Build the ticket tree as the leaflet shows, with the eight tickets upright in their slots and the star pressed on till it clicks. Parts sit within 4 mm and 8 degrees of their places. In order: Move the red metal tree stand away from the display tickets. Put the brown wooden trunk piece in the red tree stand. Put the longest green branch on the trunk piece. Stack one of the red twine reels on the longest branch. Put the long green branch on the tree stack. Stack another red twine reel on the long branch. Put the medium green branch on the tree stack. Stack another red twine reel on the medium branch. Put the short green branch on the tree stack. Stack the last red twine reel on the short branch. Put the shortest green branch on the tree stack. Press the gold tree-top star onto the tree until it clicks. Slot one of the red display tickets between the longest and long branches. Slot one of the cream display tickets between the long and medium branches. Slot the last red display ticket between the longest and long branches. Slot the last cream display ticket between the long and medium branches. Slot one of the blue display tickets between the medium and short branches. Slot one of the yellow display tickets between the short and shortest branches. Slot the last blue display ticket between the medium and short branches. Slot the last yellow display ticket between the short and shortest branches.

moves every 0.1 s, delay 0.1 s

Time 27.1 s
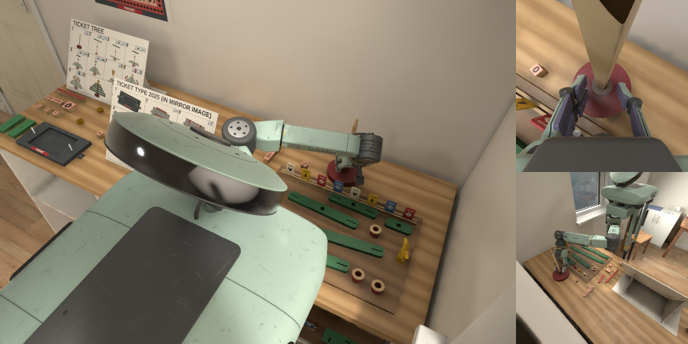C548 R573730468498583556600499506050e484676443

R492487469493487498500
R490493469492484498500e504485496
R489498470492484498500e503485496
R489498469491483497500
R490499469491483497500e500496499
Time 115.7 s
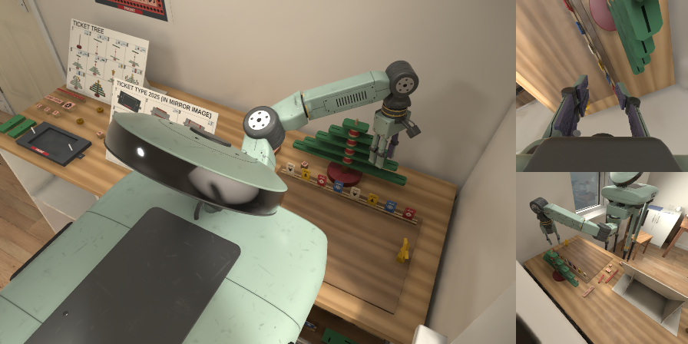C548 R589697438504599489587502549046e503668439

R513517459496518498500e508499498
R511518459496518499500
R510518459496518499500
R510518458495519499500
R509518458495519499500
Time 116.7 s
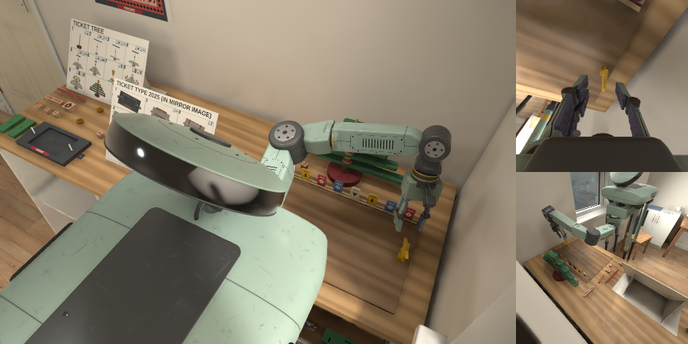C548 R600716395495597475599500483046e521679437

R501502494
hold
R500500501500500500500
hold
hold
hold
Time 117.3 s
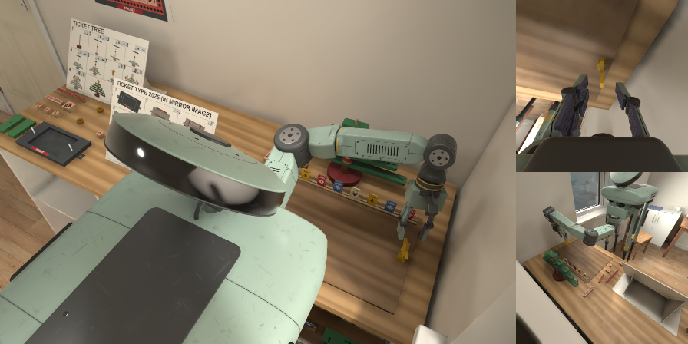C548 R601717392494596474598500479046e521679437

R499510497500500500490
R499520494500501500484
R499527494
R499527495501500499500
R498525497
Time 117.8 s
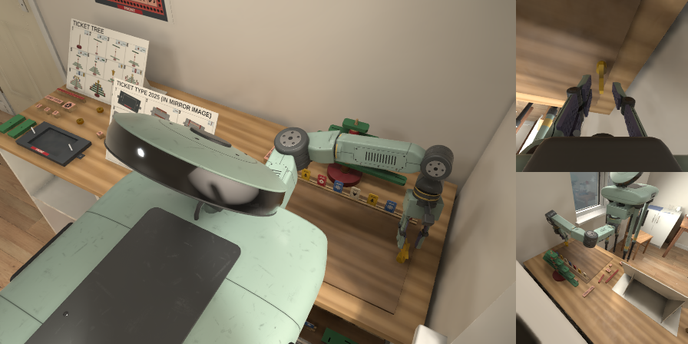C548 R600727389494597475598500479030e521684438

R500521499
R500516500
R500511500
hold
hold
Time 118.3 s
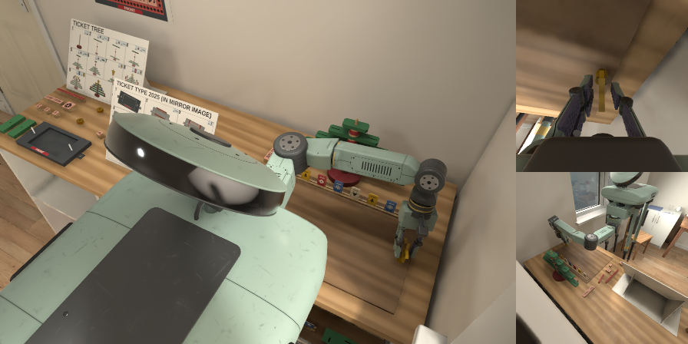C548 R600735389495597475598500479030e521688438

R500500500500500500470
hold
hold
hold
hold
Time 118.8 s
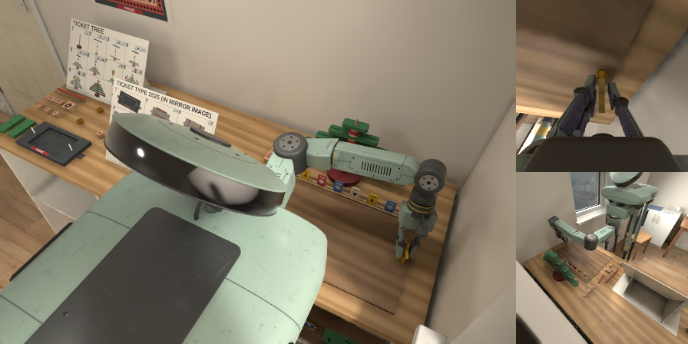C548 R600735389495597475598500479011e521688438

hold
hold
hold
hold
hold
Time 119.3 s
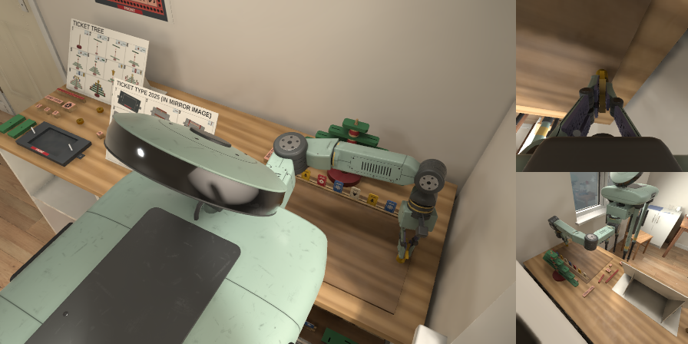C548 R600735389495597475598500479007e521688438

hold
hold
R500487500
R499473502
R497464509500496500500
R494463518500491500500
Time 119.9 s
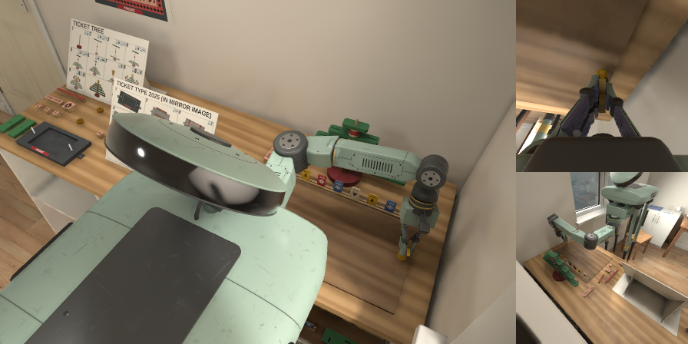C548 R600727390495597475598499479007e520683438

R490466528500487500500
R488470535500484501500
R487473538499483501500
R487474538500483500500
R487473540500482500500
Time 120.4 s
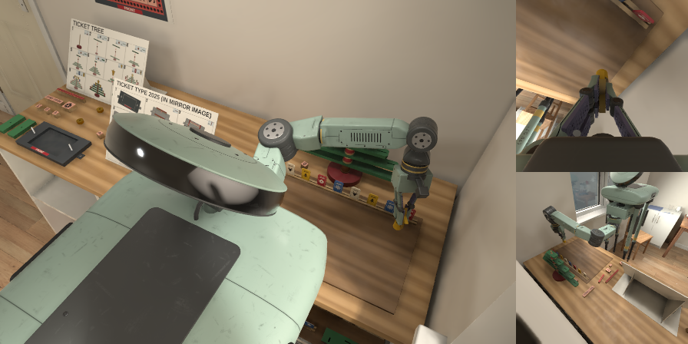C548 R594710407502597474600500507007e506675441

R487474539500482500500
R487474540500482500500
R487474540501482500500
R488474540501482501500
R488475539500482501500
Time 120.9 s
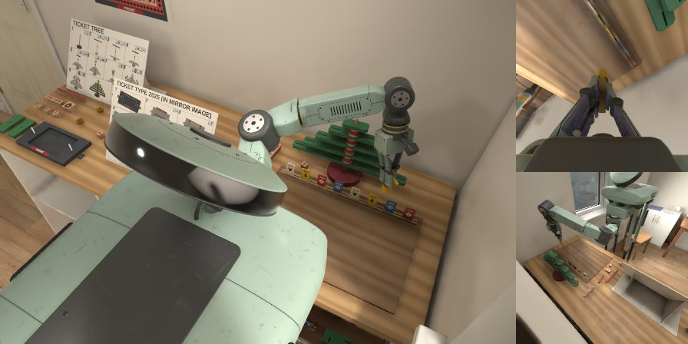C548 R587696429511597476592500540007e496668440

R488475540500482500500
R487475541501482500500
R487475541501482500500
R488475541501482500500
R489476540501482500500
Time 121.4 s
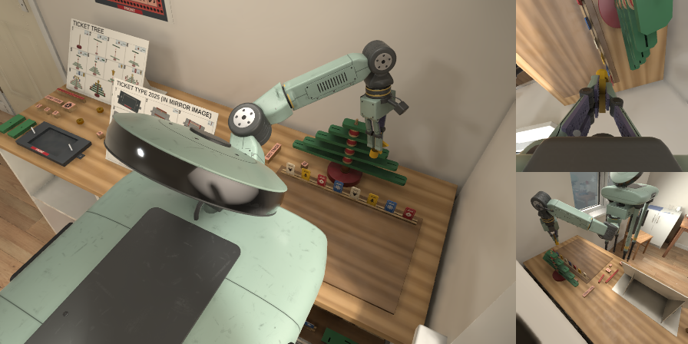C548 R580682451518597481573500568007e492661438

R489477539501482500500
R489478539501483500500
R490481537500484500500
R492489529501487500500
R494497521501491501500
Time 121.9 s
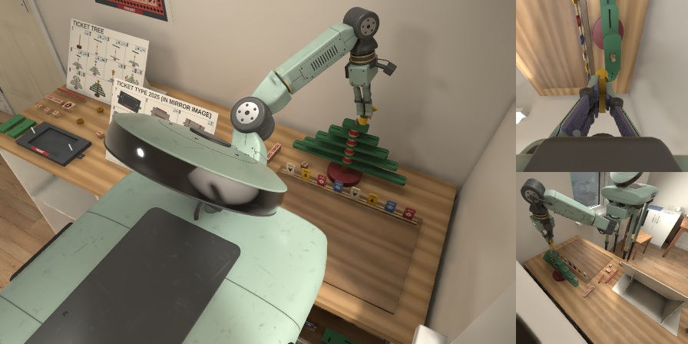C548 R574670471523596487548500588007e495655435

R497500512501495501500
hold
hold
hold
hold
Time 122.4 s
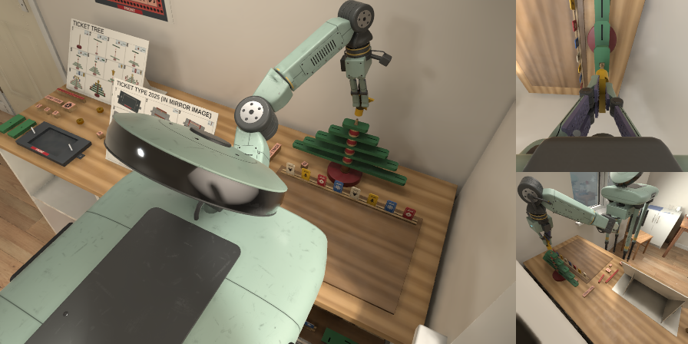C548 R573670476523597490543500591007e496654434

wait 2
R500506500500500499500
R500512500
R500514500499500499500
R501513499
R500511500
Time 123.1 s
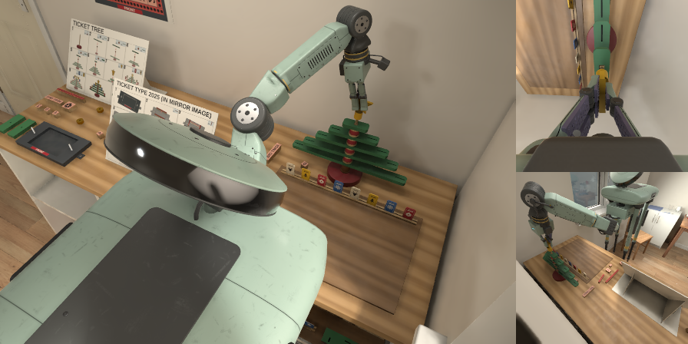C548 R573674476524596489542500591007e493657436

R500510500
R500510500
R501509500
hold
R500503500
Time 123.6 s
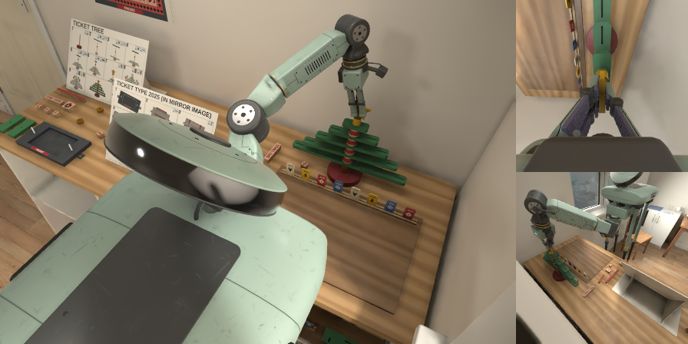C548 R573679476524596489543499591007e491659437

hold
hold
R501506500
R501508500
R501511500499500500500
R501513500
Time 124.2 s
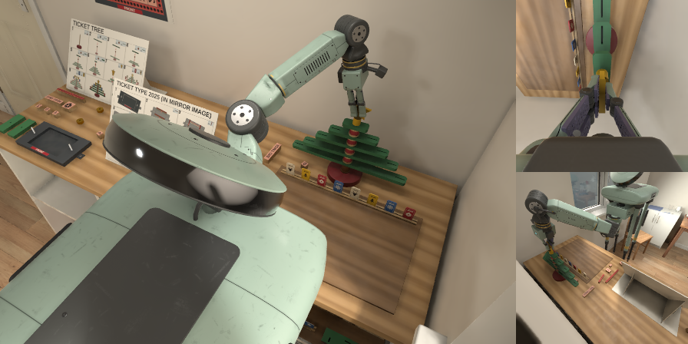C548 R573679476525596490542499591007e490660437

hold
R501512500
R501509500
R501505500
R501501500
R501498499
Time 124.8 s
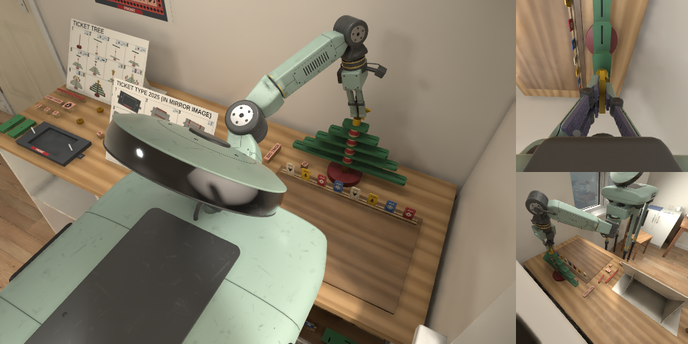C548 R573679476525596489542500591007e491660437

R501497499
hold
hold
R501499500
R501500500501500500523
hold
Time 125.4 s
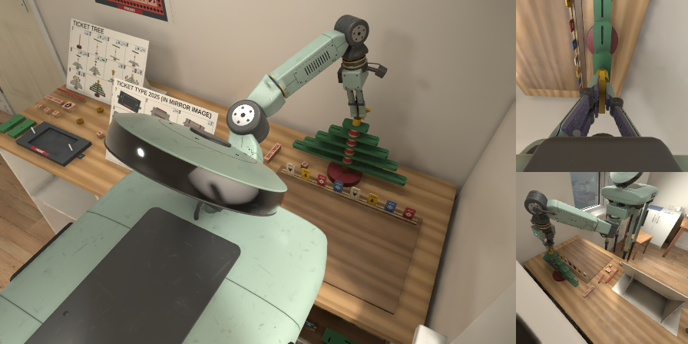C548 R573679476524596488542500591007e491660437

R500500500
hold
hold
hold
R500498500
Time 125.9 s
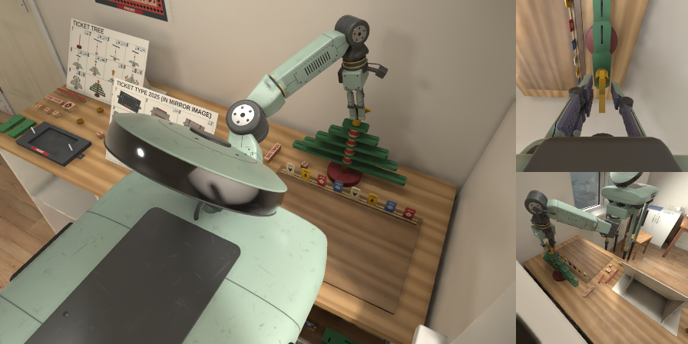C548 R573679476524596489542499591030e491660437

R500487500498500498500
R500473499497500495500
R500463499497500493500
R499463498497500494500
R487478495499501498500
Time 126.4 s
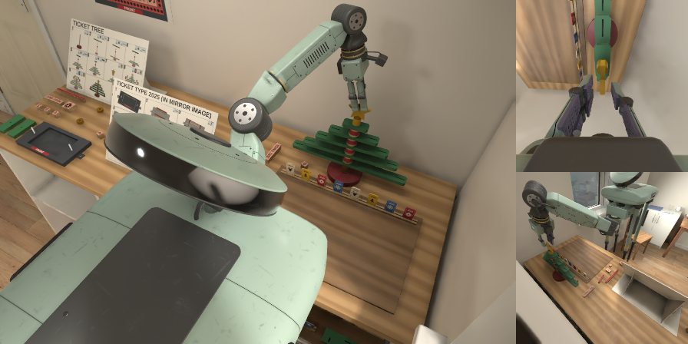C548 R573667475532594485542500591030e494655435

R474498490502501503500
R469520487504501507500
R471535486505501510503
R477545487505501512500e468508501
R482549488505502512500
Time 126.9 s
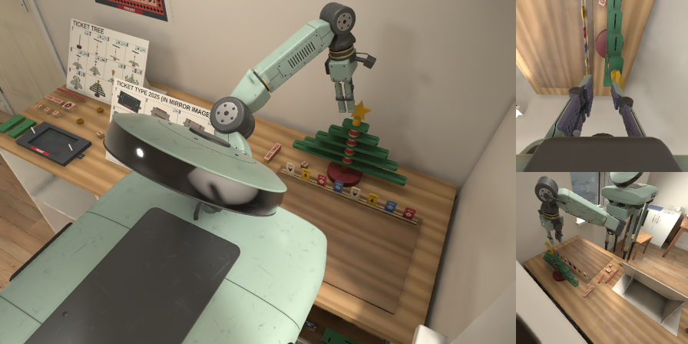C548 R560673469522597491544499590032e476657435

R487549489504502511500
R489552489504501511500
R491552490505501511500
R493551490505502510500
R493551490505502510503
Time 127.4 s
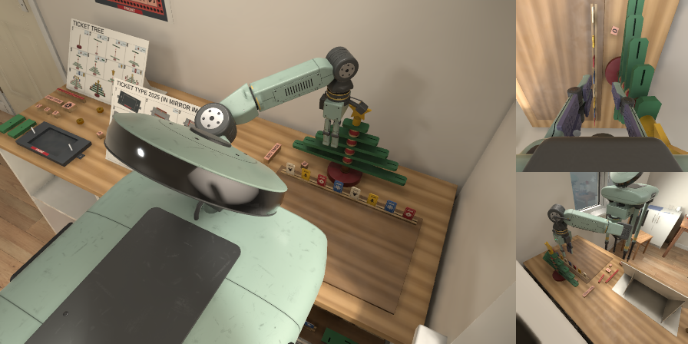C548 R553704463499600501547499588033e470663437

R494549491505501510500
R495542492504501509500
R496533493503501507500
R497519496
hold
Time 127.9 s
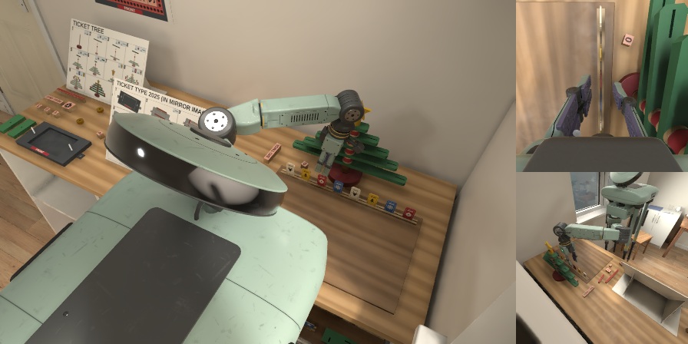C548 R551724459485599508549500587036e471667439

hold
hold
hold
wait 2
R504510498501500500480
R507521497501500501500
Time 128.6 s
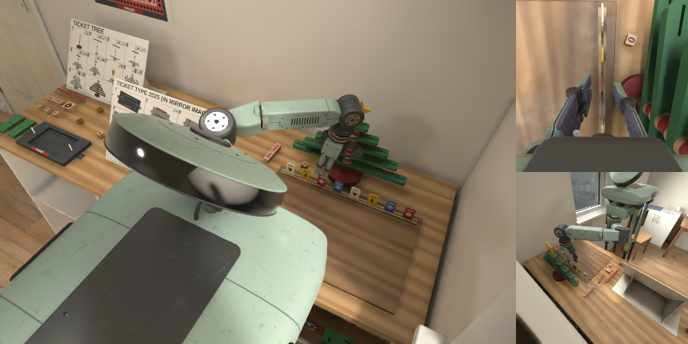C548 R551724459485599508548500587036e471667439

R507526497
R503523499
R500517500
R500511500
R500506500
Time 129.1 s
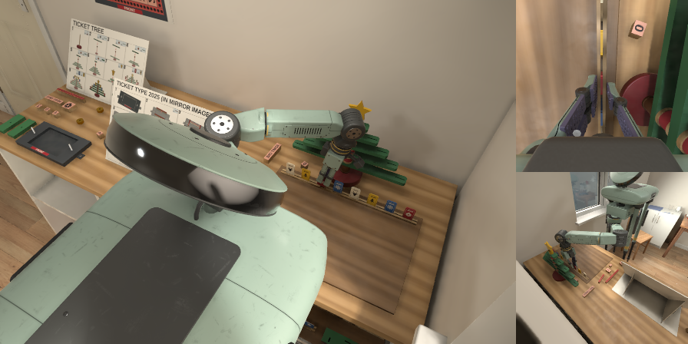C548 R553736458484598509548500587016e473672441

hold
hold
R500500500500500500484
hold
hold
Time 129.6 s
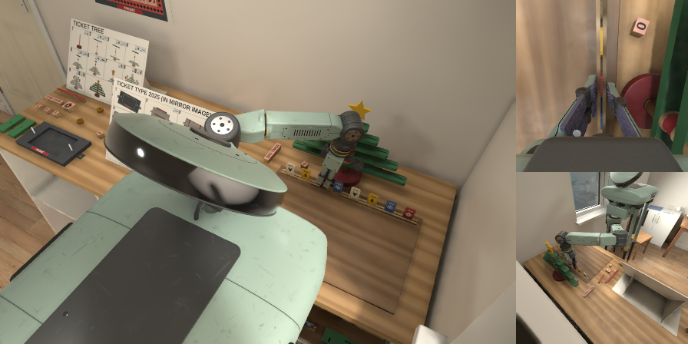C548 R553737458484598509549500587010e473672441

hold
hold
hold
hold
hold
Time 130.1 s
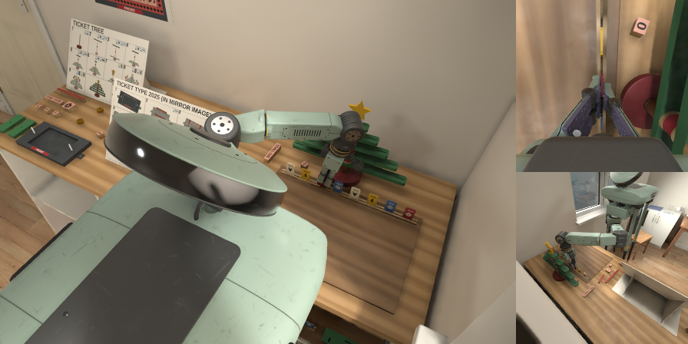C548 R553737458484598509548500587002e473672441

hold
hold
R500492500
R501482500
R506472499
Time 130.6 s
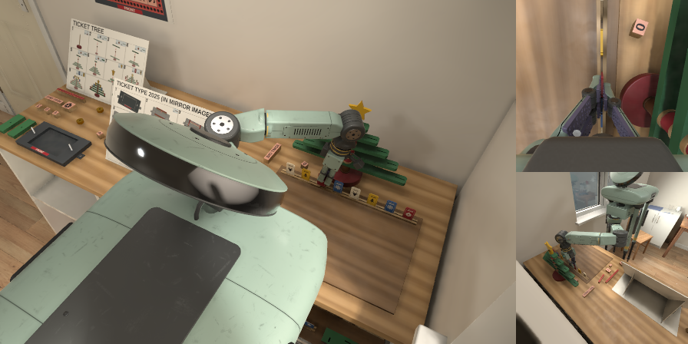C548 R553733458485598509548500587002e473670440

R514468497
R529471493
R542478491
R549482490
R551485490
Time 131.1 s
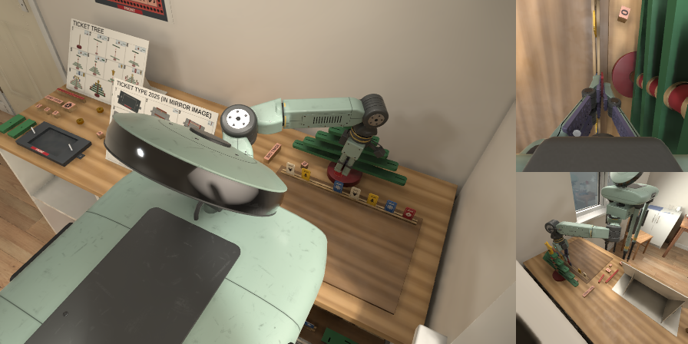C548 R570719455484598508549500587002e490665439

R551485491501499499500
R551486492
R552486493
R552487495
R553488498
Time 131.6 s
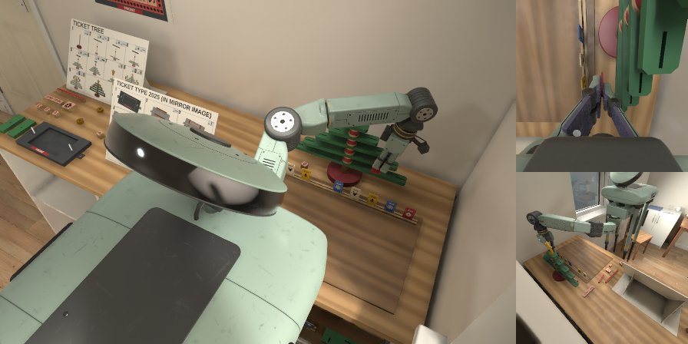C548 R598711450484598508548500588002e519664433

R551491501
R539502505
R526513508
R512519507
R504519504
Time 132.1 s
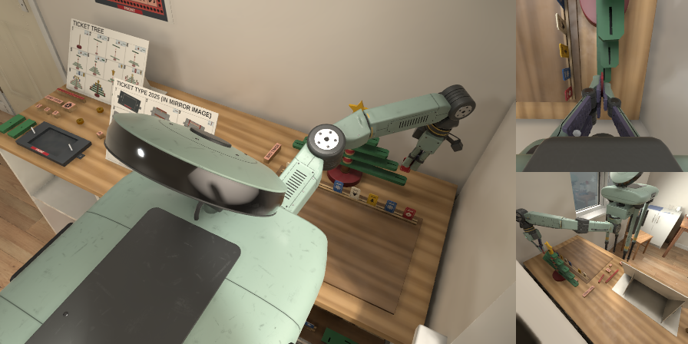C548 R617713452484598508548500588002e540669422

R500516502
R499512501
R500507500
R500502500
hold
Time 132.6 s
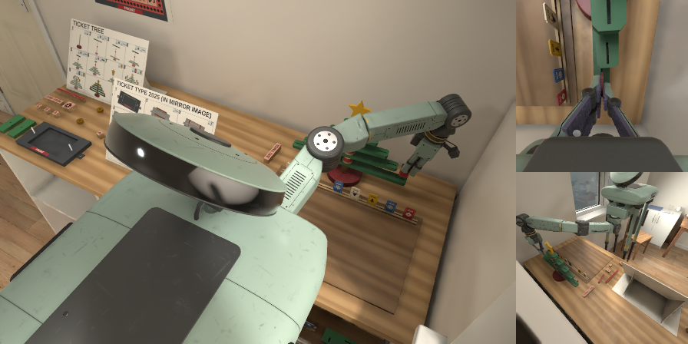C548 R617719452485598509548499588002e539671424

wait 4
R497503501499500500500
R495507502
R496509502
R499508501
R501505500
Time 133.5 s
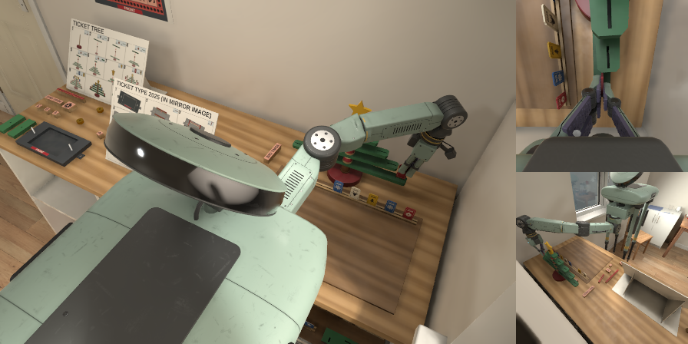C548 R615721453485599508548500588002e538672426

R501503501
R499502500
R498502499
R499502500
R501502501500499501500
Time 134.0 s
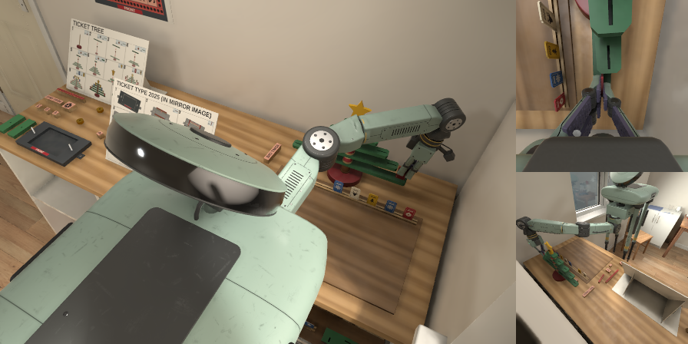C548 R615723453485599508548500588002e537673426

hold
R501500502500499500500
R501499503500498500500
R501500503500498500500
R501500503
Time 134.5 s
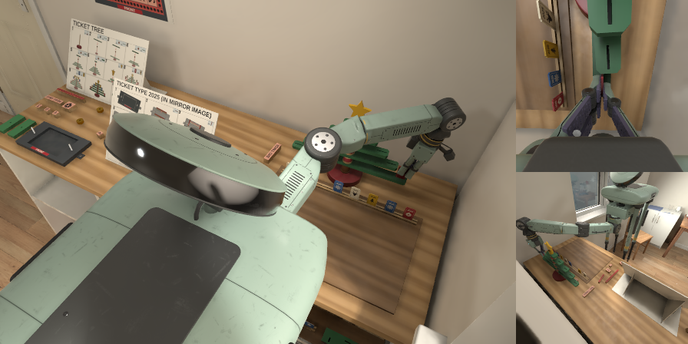C548 R616723454484598507545501589002e539673425

R501500503500499500500
hold
R500500501501499500500
R500500500
hold
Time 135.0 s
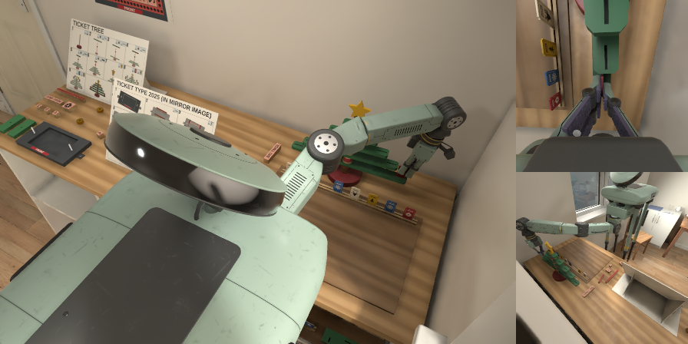C548 R616723455484598508544500590002e540673425

R500500500500500500510
hold
hold
hold
R500497500
